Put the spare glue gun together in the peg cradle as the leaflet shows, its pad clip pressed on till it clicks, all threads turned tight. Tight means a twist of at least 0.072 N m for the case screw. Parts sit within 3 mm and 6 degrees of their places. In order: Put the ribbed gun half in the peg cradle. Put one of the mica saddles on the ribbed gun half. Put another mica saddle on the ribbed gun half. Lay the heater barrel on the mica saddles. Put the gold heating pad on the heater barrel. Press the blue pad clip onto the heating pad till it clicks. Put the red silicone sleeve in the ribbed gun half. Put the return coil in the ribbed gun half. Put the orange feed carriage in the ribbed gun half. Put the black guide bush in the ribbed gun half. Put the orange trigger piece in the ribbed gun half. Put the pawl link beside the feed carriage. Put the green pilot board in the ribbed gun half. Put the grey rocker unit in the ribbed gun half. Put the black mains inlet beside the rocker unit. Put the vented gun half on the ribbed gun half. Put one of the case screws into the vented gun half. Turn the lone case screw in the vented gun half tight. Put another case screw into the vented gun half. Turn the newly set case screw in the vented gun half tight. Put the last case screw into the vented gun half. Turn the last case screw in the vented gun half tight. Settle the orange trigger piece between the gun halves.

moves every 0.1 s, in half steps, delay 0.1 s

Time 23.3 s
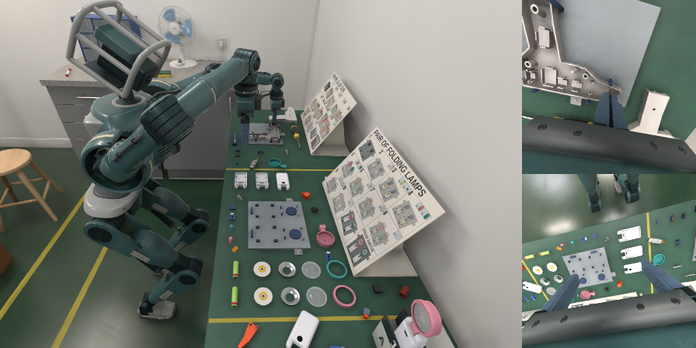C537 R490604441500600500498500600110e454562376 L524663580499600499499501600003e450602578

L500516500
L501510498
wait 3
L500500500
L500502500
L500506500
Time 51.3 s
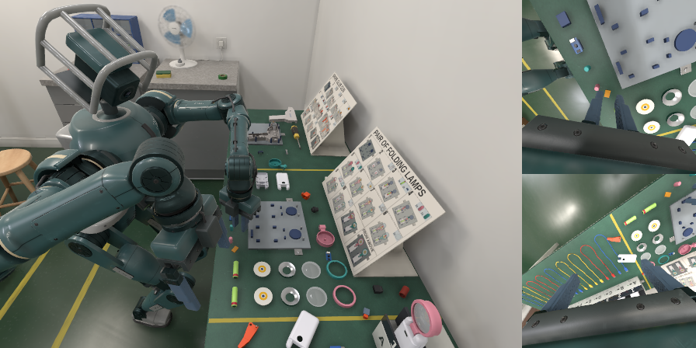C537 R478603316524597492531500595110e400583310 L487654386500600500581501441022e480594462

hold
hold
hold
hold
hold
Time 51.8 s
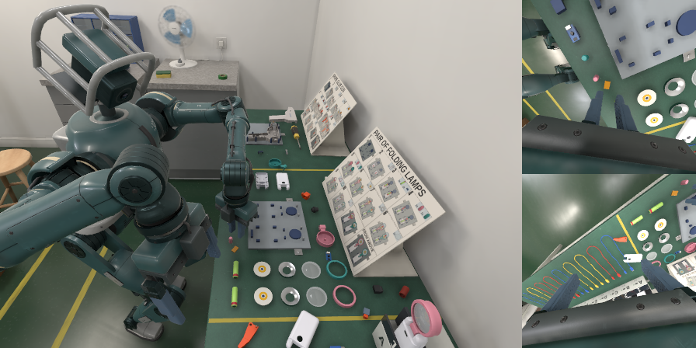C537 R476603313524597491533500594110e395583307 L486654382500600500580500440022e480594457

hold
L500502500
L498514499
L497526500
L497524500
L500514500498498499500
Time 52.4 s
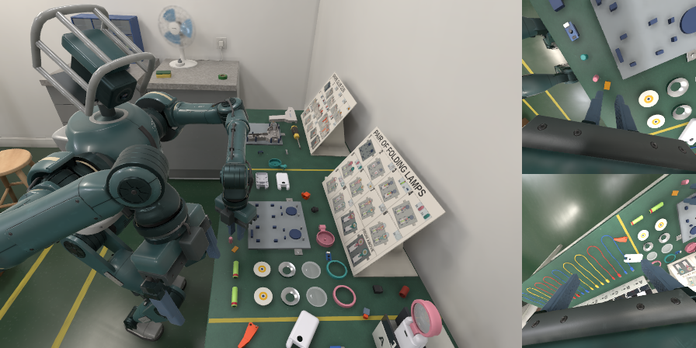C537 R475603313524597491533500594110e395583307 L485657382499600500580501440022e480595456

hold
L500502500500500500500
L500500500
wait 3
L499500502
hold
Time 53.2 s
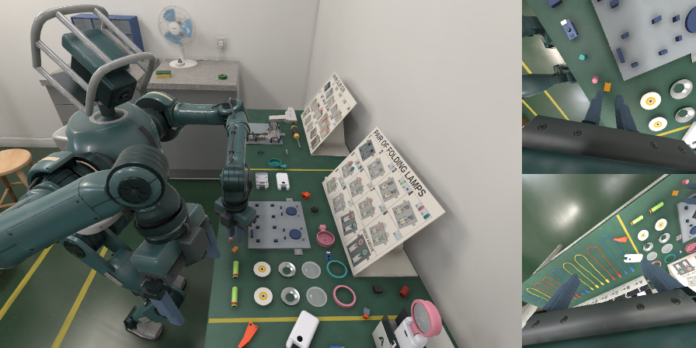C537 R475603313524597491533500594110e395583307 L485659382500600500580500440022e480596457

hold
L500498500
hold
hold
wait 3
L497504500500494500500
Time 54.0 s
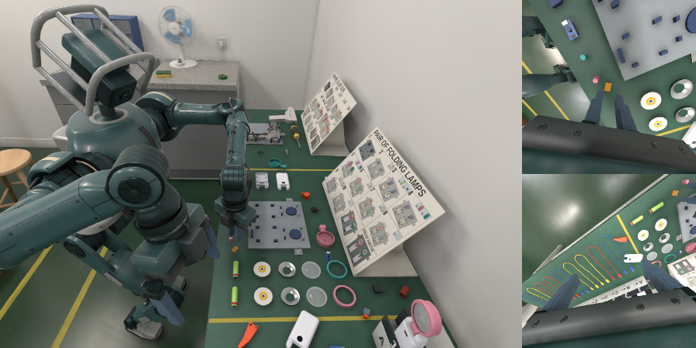C537 R476603313524597491533500594110e395583307 L485659382500600500580500440022e480596457

L493510499500488500500
L496524499
L498538499
L500550500
L500552500e501518496
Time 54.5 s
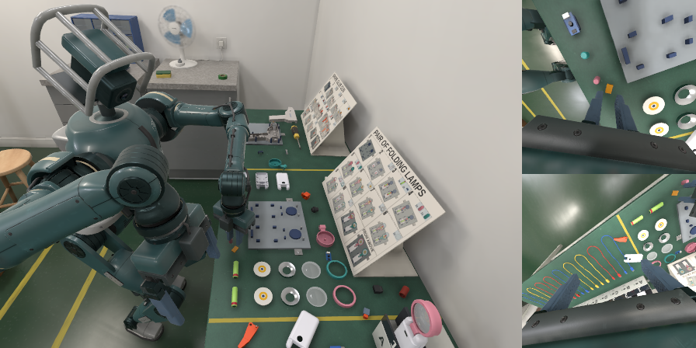C537 R475603313524597491533500594110e395583307 L484663382500600500583500445022e481598456

L499544502e501516496
L500528500
L500514500
hold
hold
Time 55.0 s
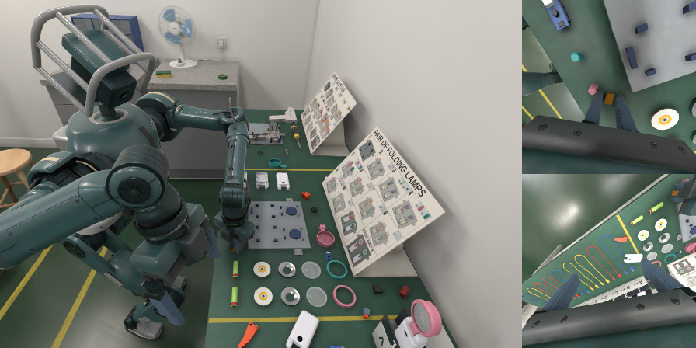C537 R475603313524597491533500594110e395583307 L484673382500600500583500445022e481603456

L500500500
L500498500
hold
L500498500500498500488
hold
L500498500500500500500
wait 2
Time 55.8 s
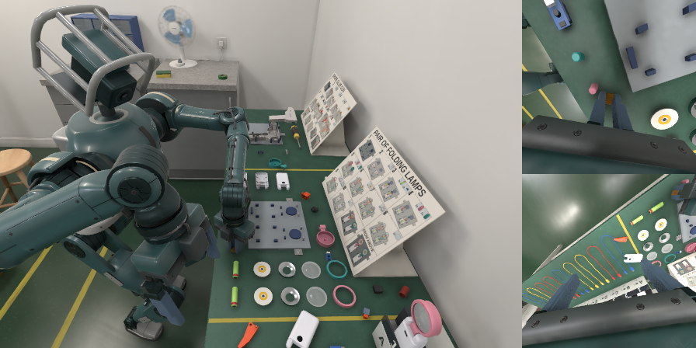C537 R476603313524597491533500594110e395583307 L484672382500600500584500445013e481603456

hold
L500490500
L500474500
L500452500
L501440508
L507446532500498500500e506462536
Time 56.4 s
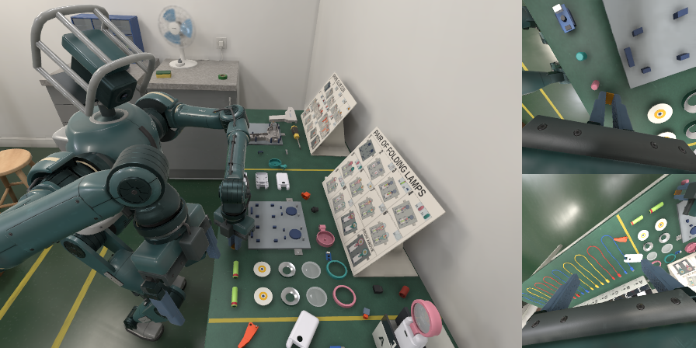C537 R476603313524597491533500594110e395583307 L484667382500600500584500445013e481600456

L514460561500494500500
L520480592500490500500
L524494616500490500500
L525500624502490501500e516488619
L526500625502488501500e505488620
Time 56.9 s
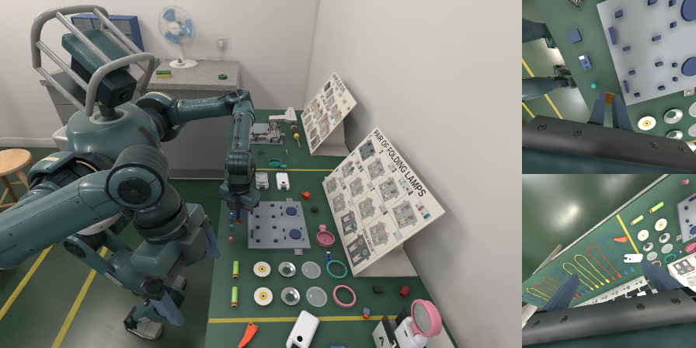C537 R476603313524597492533500594110e395583307 L488658401500600499587499450013e485593476

L526500625502488501500e496496621
L527502628502488501500e486502624
L527502628500490500500e476504620
L527502628502490501500e467506615
L528500627502488501500
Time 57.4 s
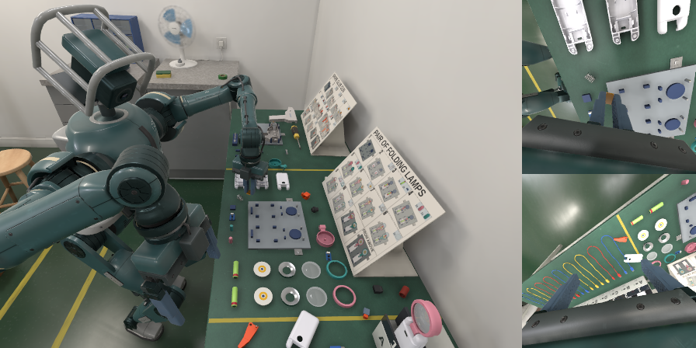C537 R476603313524597492533500594110e395583307 L495658435500600499591499459013e483592509

L528500627502488501500
L527500628502488501500
L527500628503488500500e441522591
L528502627501490498500e437520580
L526500625500490500500e436524572
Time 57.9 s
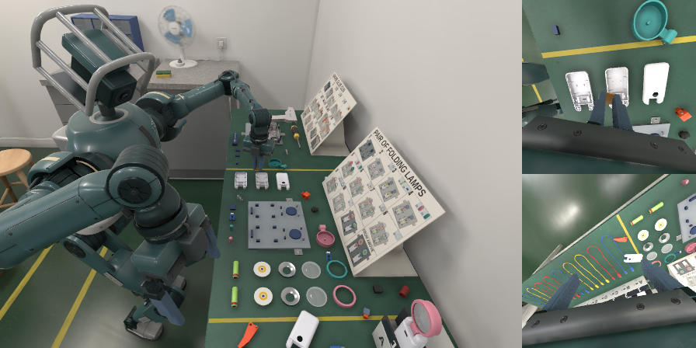C537 R476603313524597492533500594110e395583307 L502658470500600499595500470013e469597537

L525500627502488501500e435524563
L526500625502488501500
L528500627503490500500
L526500625501490498500
L526500625500488500500
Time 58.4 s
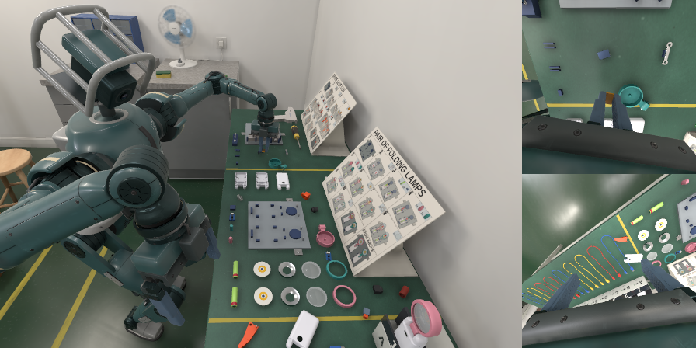C537 R476603313524597492533500594110e395583307 L509658504500600499598500479013e453604553

L526500625502488501500
L526500625503488500500
L528500627501488498500
L528500624501490498500
L526500625501490498500e505494497
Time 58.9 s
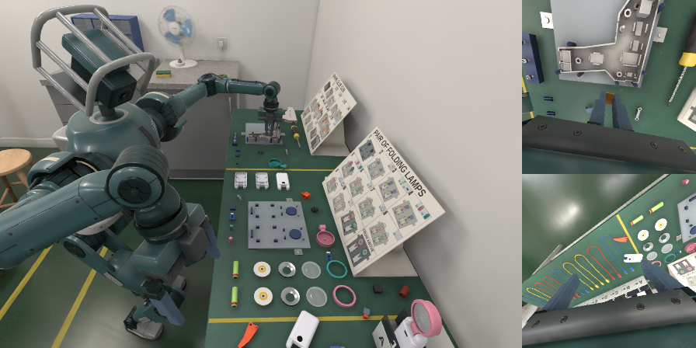C537 R475603313524597491533500594110e395583307 L516658538500600499600500490013e444609558

L528500624503488500500e516486490
L527498618503488500500
L524502597501492498500
L518508572501494498500
L512512539
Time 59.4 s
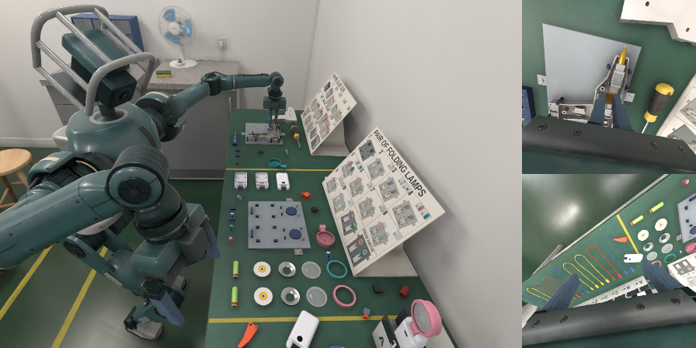C537 R476603313524597491533500594110e395583307 L523658570500600498600500500013e449607556

L508514512
hold
hold
L500500500
L500500500
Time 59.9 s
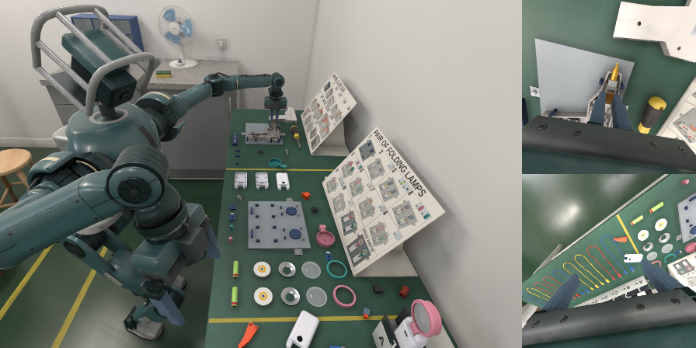C537 R475603313524597491533500594110e395583307 L524661575500600499600500501013e452607554

hold
hold
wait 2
L502500501500502500500
L503502503500504500500
L503508503
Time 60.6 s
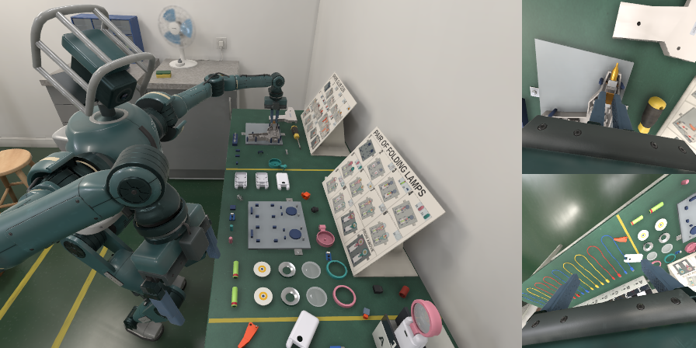C537 R475603313524597491533500594110e395583307 L524661575500600499600500501013e452607554

L502514501
L500512500
hold
hold
hold
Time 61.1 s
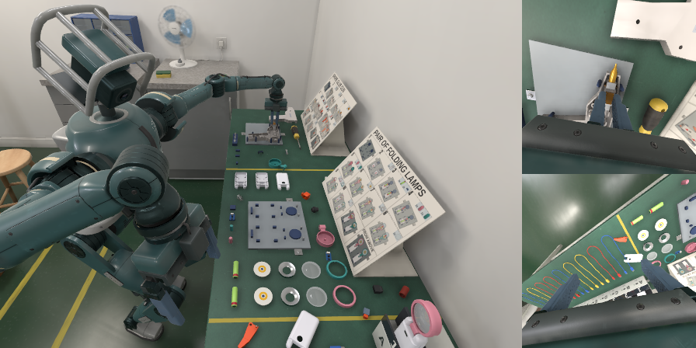C537 R475603313524597491533500594110e395583307 L525663575500600499600500499013e453607554

L500500500500500500507
hold
hold
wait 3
L497490495
L496478483500498500514
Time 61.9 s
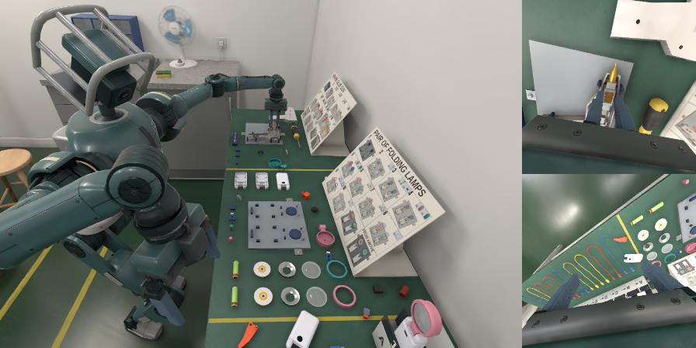C537 R475603313524597491533500594110e395583307 L525663576500600499600500499020e453607554

L486472455500492500500
L477472424500488500500
L466482400500486500500
L462494386500484500500
L460500379499482502500
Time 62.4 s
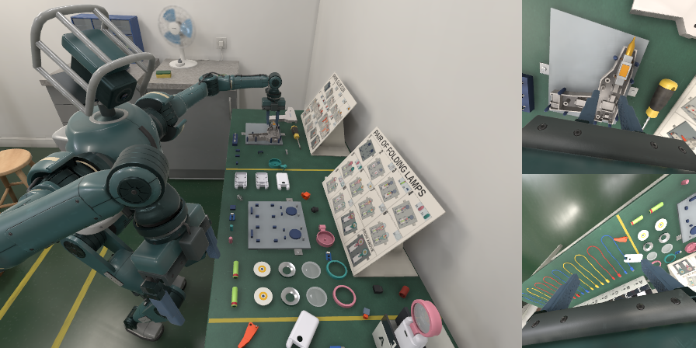C537 R475603313524597491533500594110e395583307 L520657560501600500600499507034e445608558

L460502376499482502500
L460502376499482502500
L460502379499482502500
L465506398499484502500e511490493
L474508424497488500500e511490493
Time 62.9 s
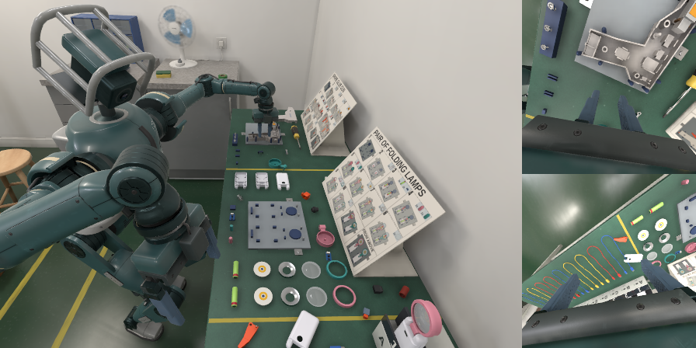C537 R475603313524597491533500594110e395583307 L509657528501600501597499524034e441610560

L487508456e509494495
L494508482e505498497
L499504494499500502500
hold
hold
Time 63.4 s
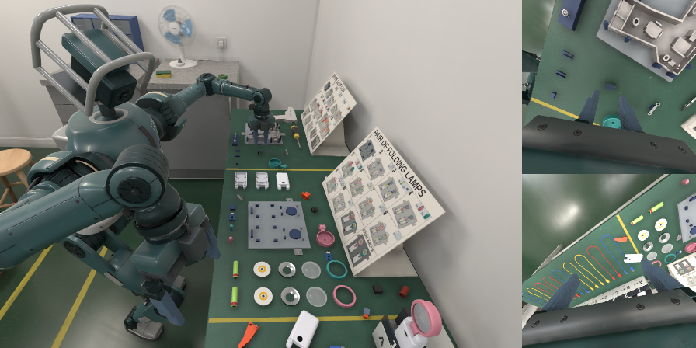C537 R475603313524597491533500594110e395583307 L505659517501600500596500529034e443608559

hold
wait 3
L500504503500496500500
L502512507500494500500
L501526506
L500540503
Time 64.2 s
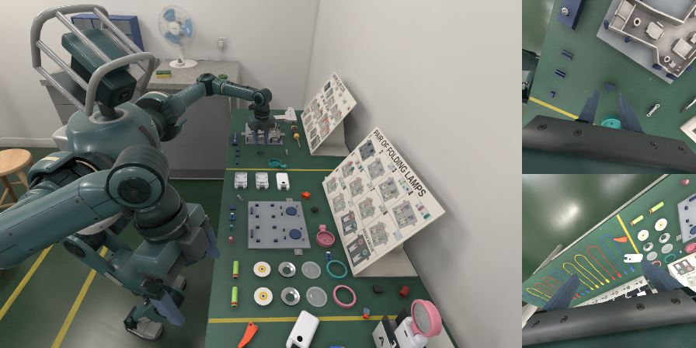C537 R475603313524597491533500594110e395583307 L506660518500600500595500531034e443609559

L500548500
L500548500
L500538500
L500522500
L500508500
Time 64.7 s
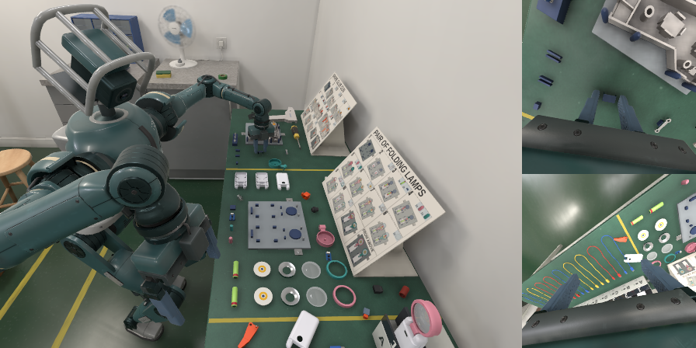C537 R476603313524597491533500594110e395583307 L506671518500600500595500532034e443610559

hold
hold
L500500500500500500466
hold
hold
hold
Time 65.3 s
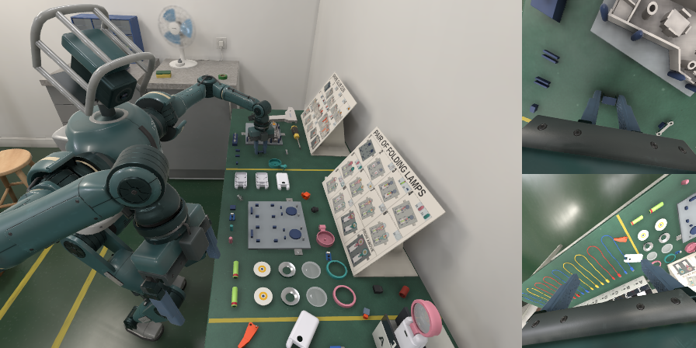C537 R475603313524597491533500594110e395583307 L506672518500600500595500532025e443610559

hold
hold
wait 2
L501488498
L500474500
L502454501
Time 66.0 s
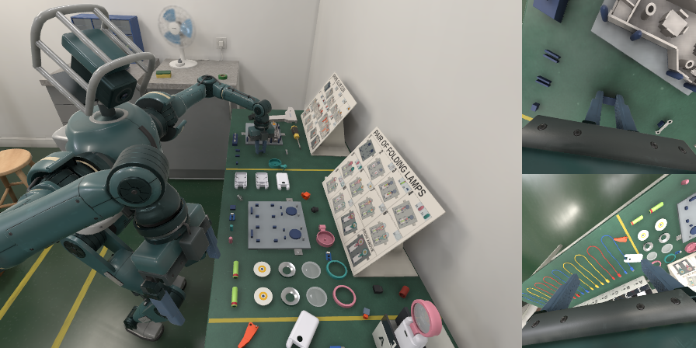C537 R476603313524597491533500594110e395583307 L506670518500600500595500531022e443610559

L502440507
L510444532500504500500
L519462559500510500500
L529482591500514500500
L536494610500516500500
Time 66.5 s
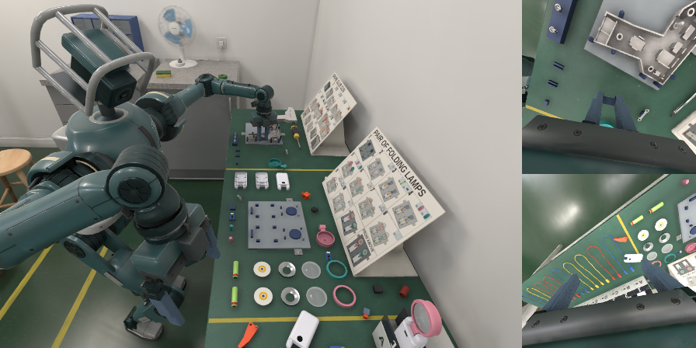C537 R475603313524597491533500594110e395583307 L509658527500600499596500527022e442610560

L537500621502518501500
L540500624503518500500
L540502624501518498500e523486488
L540502618501518498500e532482483
L534502606501518498500e542482477
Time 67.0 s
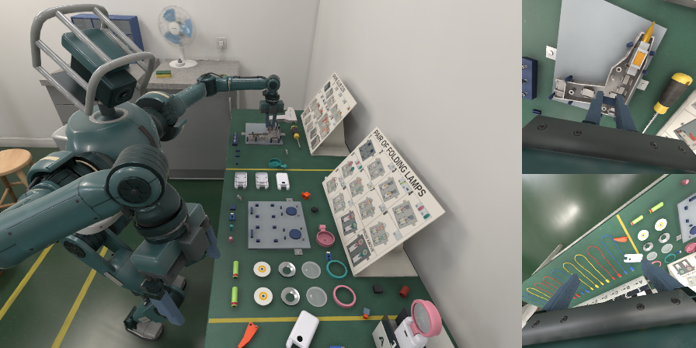C537 R476603313524597491533500594110e395583306 L519658560500600498599501510022e444609559

L528504585504514498500
L520512555504508498500
L510520526
L504516508
L502508501
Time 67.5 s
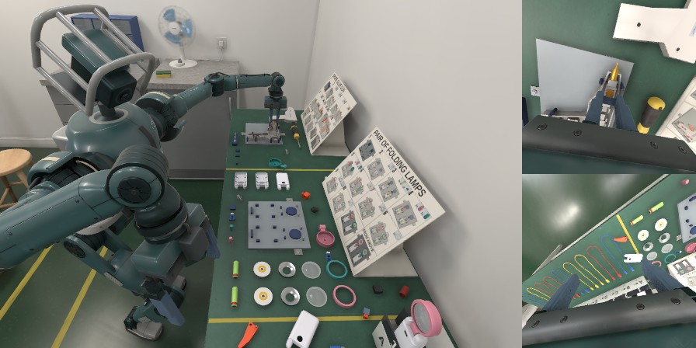C537 R476603313524597491533500594110e395583307 L524661576500600499600500502022e452606554

hold
hold
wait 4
L500500500500504500500
L500502500500506500500
L500508500
